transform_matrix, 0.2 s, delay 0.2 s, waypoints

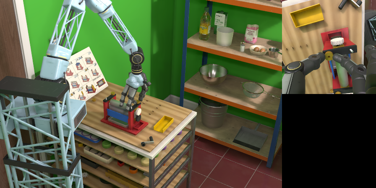R 489 -296 188, 2 -1 -100, -84 54 -2, 19, tips 0 -22 175, 30 100 175, 0 20 178, -30 95 176. Base. Camera -1330 -820 1347, 83 23 -51, 27 -96 0
matrix: -0.544 -0.839 0.019 0.489 -0.839 0.544 -0.014 -0.296 0.001 -0.024 -1.000 0.188; gripper: 0.019; thumb: 0.000 -0.022 0.175; index: 0.030 0.100 0.175; middle: 0.000 0.020 0.178; ring: -0.030 0.095 0.176
base: 0.000 0.000 0.000

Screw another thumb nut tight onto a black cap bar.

matrix: -0.430 -0.903 0.021 0.489 -0.903 0.429 -0.011 -0.296 0.001 -0.024 -1.000 0.190; thumb: 0.000 -0.023 0.175; index: 0.030 0.099 0.175; ring: -0.030 0.096 0.176
